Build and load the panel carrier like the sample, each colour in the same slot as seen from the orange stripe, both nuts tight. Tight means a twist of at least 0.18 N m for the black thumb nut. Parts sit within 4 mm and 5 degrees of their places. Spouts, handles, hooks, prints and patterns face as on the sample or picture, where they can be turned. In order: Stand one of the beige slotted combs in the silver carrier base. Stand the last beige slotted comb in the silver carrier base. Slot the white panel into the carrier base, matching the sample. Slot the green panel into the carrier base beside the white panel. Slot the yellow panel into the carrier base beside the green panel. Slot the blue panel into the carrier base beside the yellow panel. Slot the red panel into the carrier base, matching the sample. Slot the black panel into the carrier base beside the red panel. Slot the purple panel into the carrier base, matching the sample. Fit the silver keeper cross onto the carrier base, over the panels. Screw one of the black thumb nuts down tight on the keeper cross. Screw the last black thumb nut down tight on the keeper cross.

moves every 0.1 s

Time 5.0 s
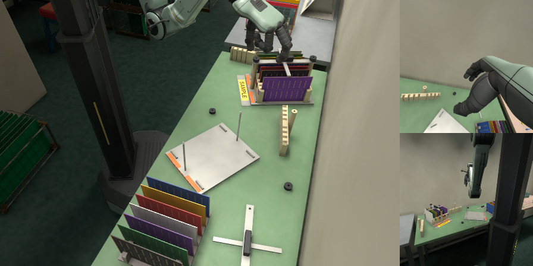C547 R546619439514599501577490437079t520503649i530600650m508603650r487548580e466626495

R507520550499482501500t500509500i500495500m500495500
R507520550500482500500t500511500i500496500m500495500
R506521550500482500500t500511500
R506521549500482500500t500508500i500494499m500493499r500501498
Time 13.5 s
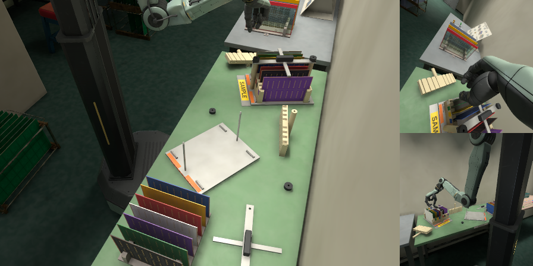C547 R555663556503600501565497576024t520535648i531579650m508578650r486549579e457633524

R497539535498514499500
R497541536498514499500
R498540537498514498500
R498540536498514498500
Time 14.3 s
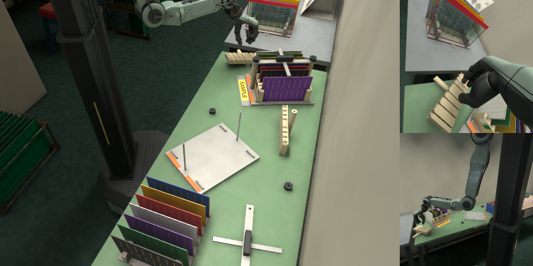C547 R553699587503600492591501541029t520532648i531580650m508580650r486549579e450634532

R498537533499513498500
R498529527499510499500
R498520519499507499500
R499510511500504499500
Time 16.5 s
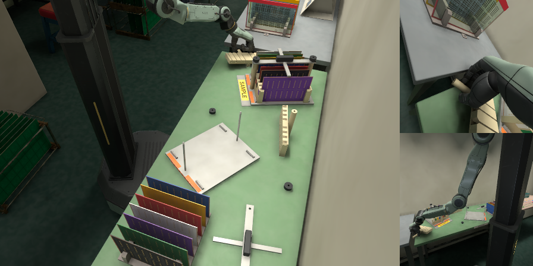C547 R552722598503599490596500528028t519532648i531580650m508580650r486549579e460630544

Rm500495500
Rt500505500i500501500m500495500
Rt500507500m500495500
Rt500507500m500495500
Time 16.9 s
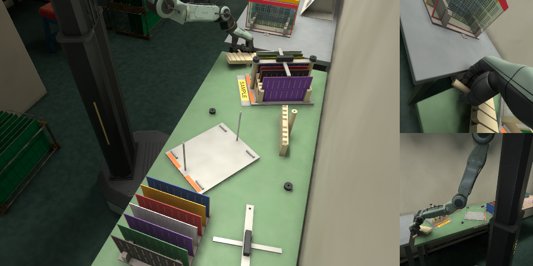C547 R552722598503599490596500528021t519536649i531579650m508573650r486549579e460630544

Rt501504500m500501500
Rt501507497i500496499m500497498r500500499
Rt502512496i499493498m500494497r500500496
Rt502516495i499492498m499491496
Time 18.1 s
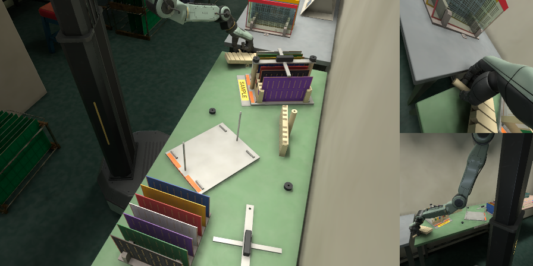C547 R552722598503600490596500528015t519539648i530575649m508573650r486550570e460630543

R501481499502500501500
R500478498502500501500m500492497r500501499
R500477498502500501500
R501478497502500501500
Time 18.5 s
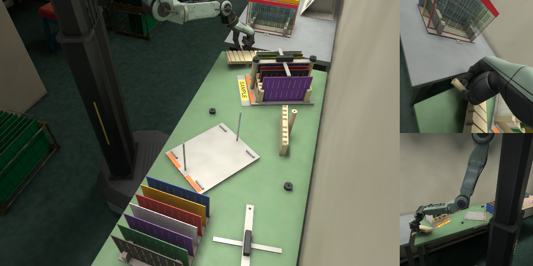C547 R553712597502600494596500528003t520548646i530572648m508567647r486552568e456631540

R502482492502500501500t501507498i500497499
R504485487502500501500i500498500m500499500
R504489487t499490504i501503502m501503503r500497512
Rt499493504i501502502m501501503
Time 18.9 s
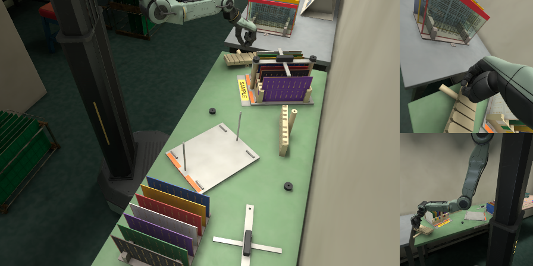C547 R554705593501600496596500528000t520551646i530571649m508566648r486550571e454632537

Rt499496503i501499501m500499502
R500500500t500502501i500496501m500496501
Rt500504500i500496500m500496500
R499501502t500495500i499500500m500506500
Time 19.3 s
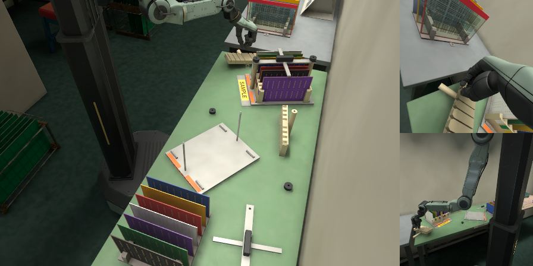C547 R554705593501600496596500528000t520548649i531569650m508563650r486549580e454632537

R497504507500501498500t500490500i500505500m500511500
R495508510500501497500t500488500i500509500m500513500
R495511511500501497500t500489500i500510500m500510500
R496514510500501497500
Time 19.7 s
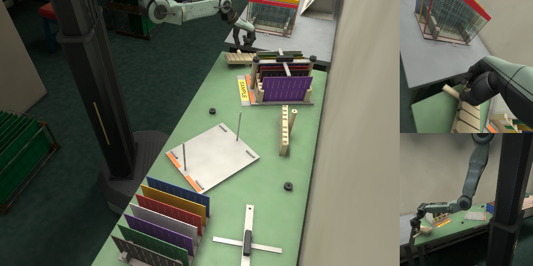C547 R552708596504600496596497527022t519536649i531577650m508577650r486549580e454632538

R498518505m500503500
R499521501
R499521500
R500518500
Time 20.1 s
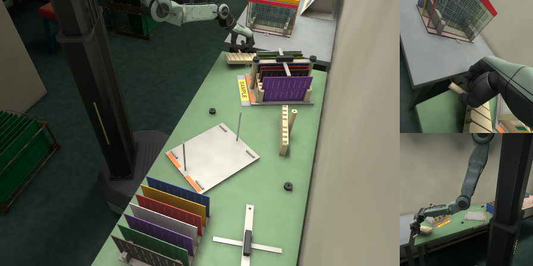C547 R552717598505600496596496526029t519532649i531580650m508580650r486549580e455632540

R500513500
R500509500
R500508500
R500507500
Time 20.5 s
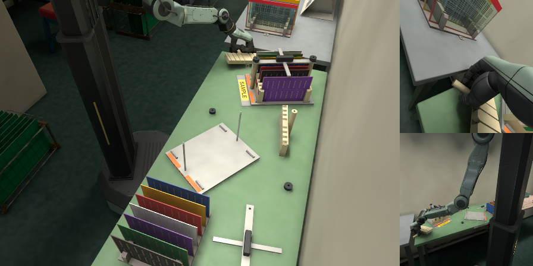C547 R552722598506600496596496527029t519532649i531580650m508580650r486549580e457631541

R499505499
R499505499
hold
hold
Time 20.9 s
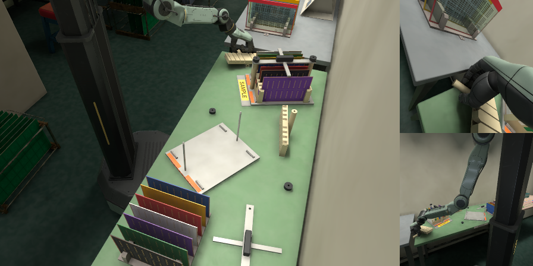C547 R552722598505600496596496527029t519532648i531580650m508580650r486549580e458631541

R501504499499501504500
R501503499498501507500t501502500i500498500m500498500
R501502500498500505500t501505500i500495500m500495500
Ri500495500m500495500
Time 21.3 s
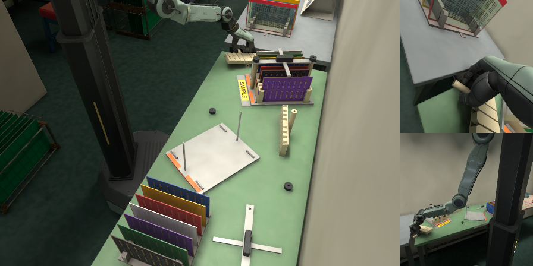C547 R552722598499600494597503526025t519534648i530579650m508578650r486549580e461630543

Rt500504500i500495500m500495500
Rt500498500i500494500m500495500
Ri500494500m500499500
Ri500493499
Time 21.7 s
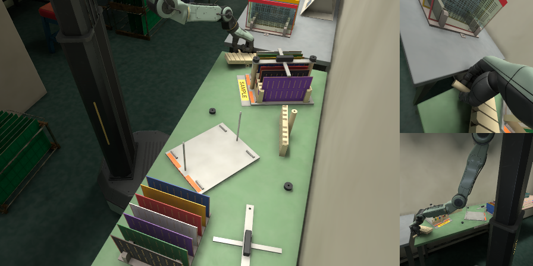C547 R552722598499600494597503526019t519535649i531573651m508573650r486549580e461630543

Ri500493499
Rt501507499i499496499m500496499
Rt502522494i498491497m499489496r500500497
Rt504535487i497485493m499484492
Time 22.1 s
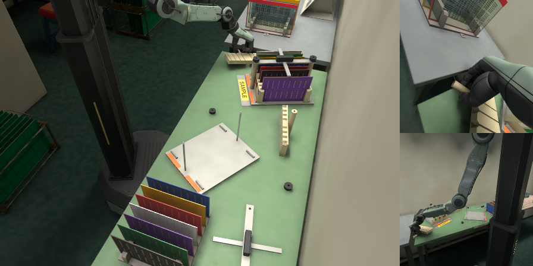C547 R552722598499600494597503526015t519536648i531570650m508571649r486549579e461630543

Rt504536485i497482492m499484492r500500496
Rt504536485i497481492m499483492r500500497
Rr500500497
Rr500501497
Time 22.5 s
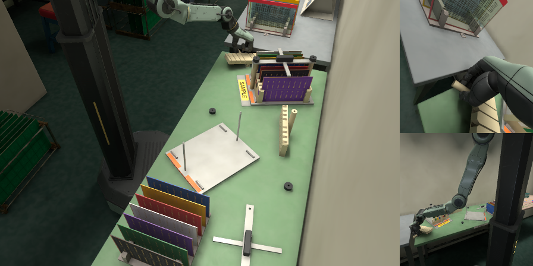C547 R552722598498600494597503526013t519538648i531570650m509570649r486549574e461630543

Rr500501497
Rr500501497
hold
R500501499501500501500r500501497
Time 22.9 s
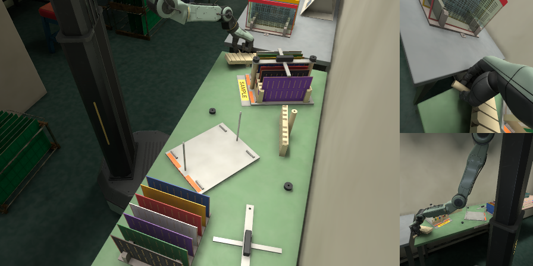C547 R552722598498600494597503526013t519538648i531570650m509570649r486550570e461630543

R500500498502500501500
R500499498503500501500
R500497498503500501500t505535486r500501499
R500496499503500500500
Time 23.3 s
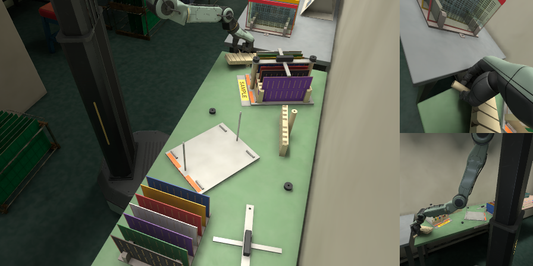C547 R552721598497600498596504526013t519538648i531570650m510570649r486551568e460630542

R500497499504500500500
R500497499504500501500
R501497498503500501500
R501497498503500501500
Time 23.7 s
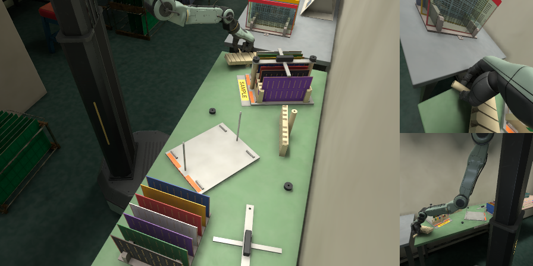C547 R552720597496600503596503526013t520538648i531570650m510570649r486552568e459631540

R501496499503500501500
R501496499503500501500
R500497499503500501500
R500497499504500500500
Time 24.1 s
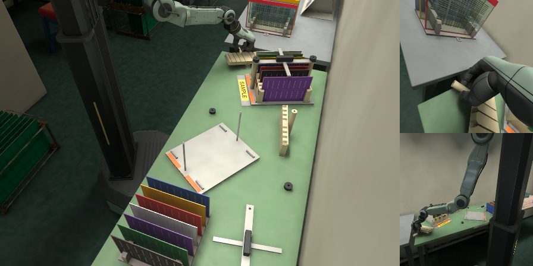C547 R552719597494600507596504526013t520538648i531570650m510570649r486552568e458631539

R500497499503500500500
R500498498503500501500
R500498498503500501500
R500498499
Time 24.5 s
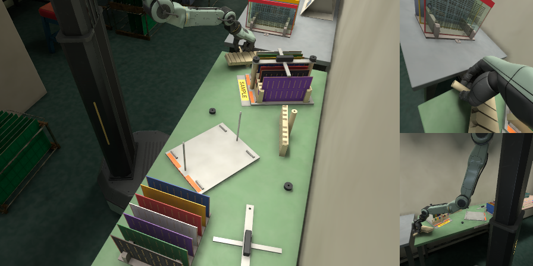C547 R552718597494599512596503527013t520538648i531570650m510570649r486552568e457632537

hold
hold
hold
R501498499503500501500
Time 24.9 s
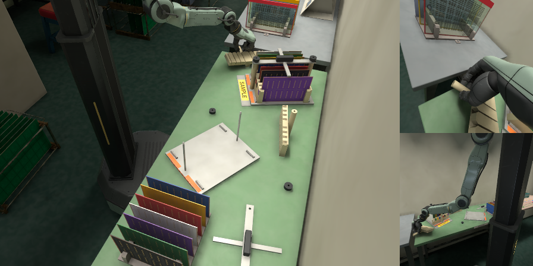C547 R552717597493599513596503527013t520538648i531570650m510570649r486552568e457632537

R501495498506500502500
R500492498510500503500
R501490497513501504500
R503490497514503503500
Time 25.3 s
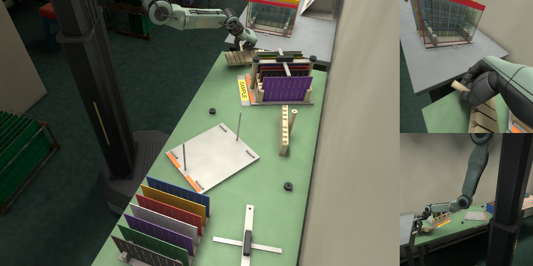C547 R553713596489595529597503526013t520538648i531570650m510570649r486552568e457632534

R504490497514506503500
R505491498514509503500
R505492498513509503500
R504493498513509502500
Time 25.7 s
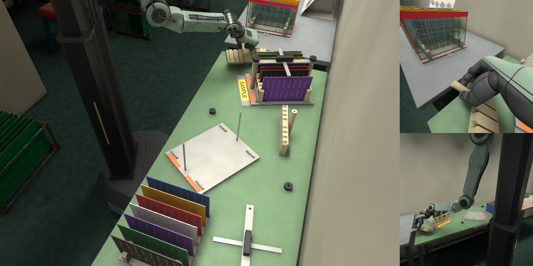C547 R555709596490586549599503514013t520538648i531570650m510570649r486552568e455633532

R504493497513510501500
R503494497513510501500
R502495497513509501500
R502495496513509500500
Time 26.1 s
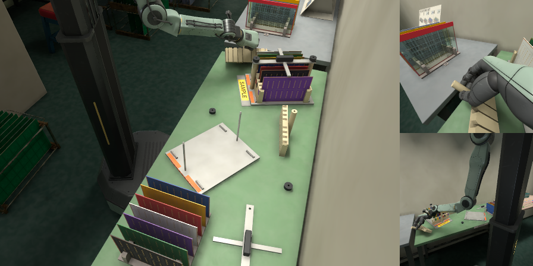C547 R557706596497575567600503500013t520538648i531570650m510570649r486552568e452633530

R501496495513510500500
R500497493513510499500
R500497490513509498500
R500497489512509498500
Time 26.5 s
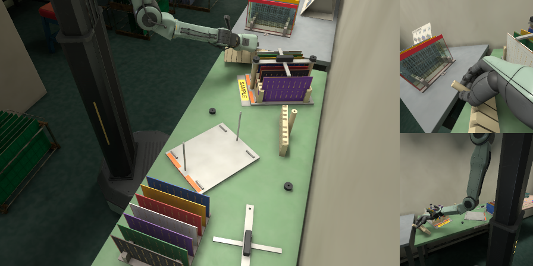C547 R557703593509560580599503486013t520538648i531570650m510570649r486552568e448634528

R500498490511508499500
R499499491510507499500
R498500492509507498500
R498500493508506498500
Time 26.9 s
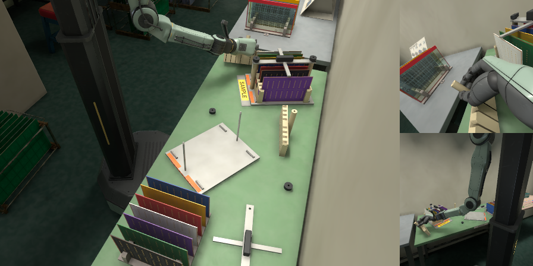C547 R558702589520547586597504476013t520538648i531570650m510570649r486552568e445635527

R498501493507506498500t505536485i496482493m497483491
R498501494507506497500
R497501495507505497500
R496502494507505498500
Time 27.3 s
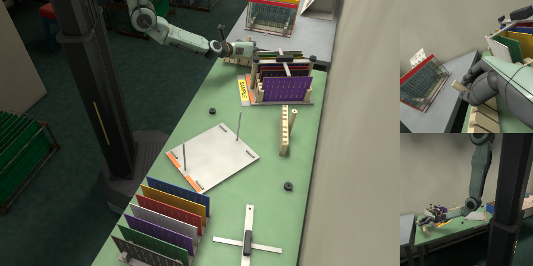C547 R557701586529537588595503468013t520538648i530570650m507570649r486552568e443635526

R496502494507505498500
R496502494507505498500
R496503494508505497500
R495504493509504496500
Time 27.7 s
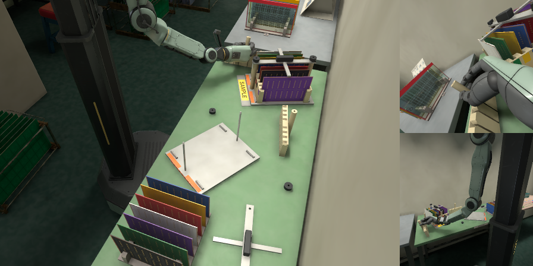C547 R556701583537524590592503461013t520538648i530570650m507570649r486552568e443635526

R495505490511502496500
R495506490511501496500
R496505493509500496500
R498504496505500498500
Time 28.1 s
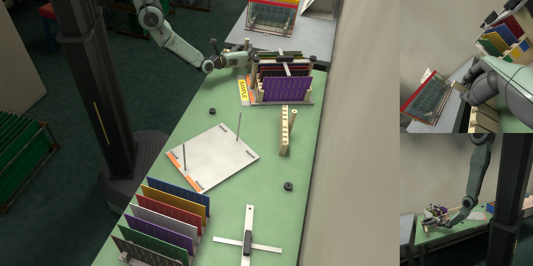C547 R554701579540508591592502460013t520538648i530570650m507570649r486552568e451634527

R499504499502500500500
hold
hold
R498502500502499500500t504535485m500484492
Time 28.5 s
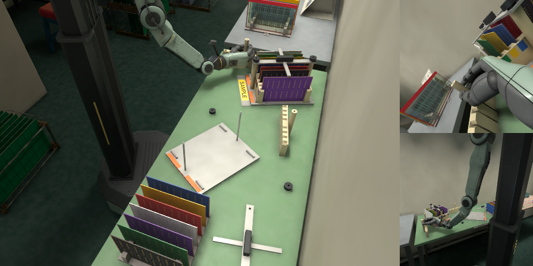C547 R554701578540507591592502460013t520538648i530570650m507570649r486552568e452634528

R498501499503499499500t503527490i498486495m500488495
R499500499502500499500t501510497i499495498m499496498
R499499501t501500500i500501500m499500500
R499498502501499500500t500499500m499500500
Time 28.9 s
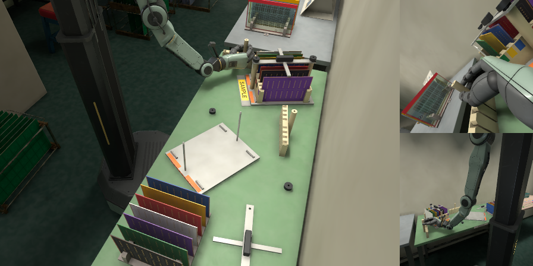C547 R554701578540504591591502460016t519536649i530571650m507571650r486552568e454633528

R500496501i500501500m500500499
R501490501499498499500t501500500m500501500
R500483501497497498500t501498500i500503500m500503500
R500477500496497498500t501494500i500508500m500507500r500499503
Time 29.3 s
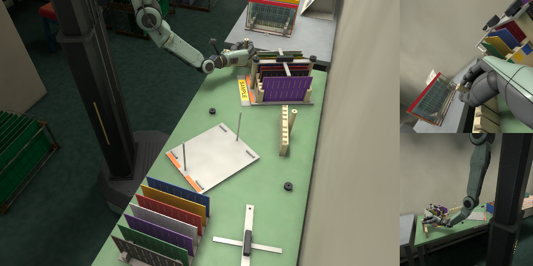C547 R554696578537506593593500463020t520534649i530574650m507573649r486552568e449634526

R500472499495496498500t500492500i500511500m500510500r500499506
R500474499494495497500t499491500i500512500m501512501r500499506
R501482499492493496500t499491500i500511500m501512501r500499506
R502489499489491495500t500490500i500510500m501511500r500499505
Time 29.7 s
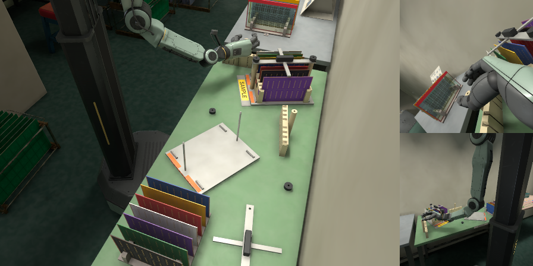C547 R554687578529515595596491472047t519523649i530589650m508589650r486550576e439635524

R502492500488490494500t500494500r500498505
R501494500487490494500
R501495500487489494500
R501495500487489494500
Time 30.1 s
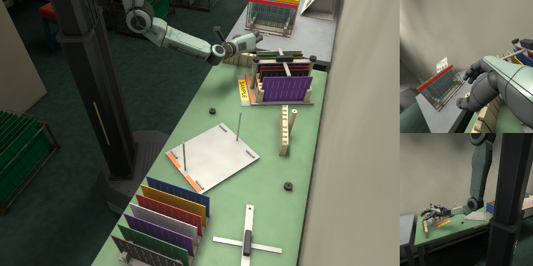C547 R554685578516532594597478491056t519518649i530593650m508593650r486548580e441635524

R502495500487489494500
R502495500487489494500
R502495501487489494500
R501495501487489494500
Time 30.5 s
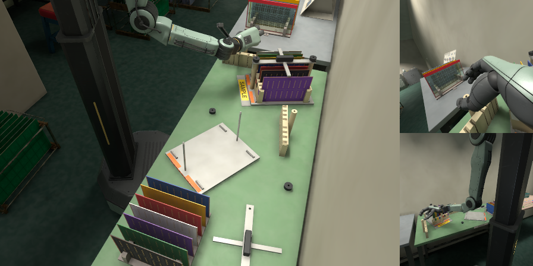C547 R554683578504549587594470513056t519518649i530593650m508594650r486548580e445635523

R501495501487489494500
R501496501487489494500
R501496501487489494500
R501496502487489494500
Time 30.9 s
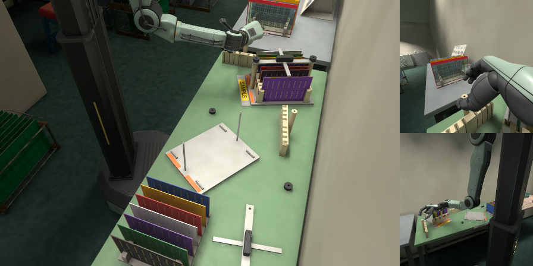C547 R554682578496566575587466535056t519518649i530593650m508594650r486548580e449634523

R500498502487489494500
R500499502487489494500
R501498502487490494500
R500499502487490494500
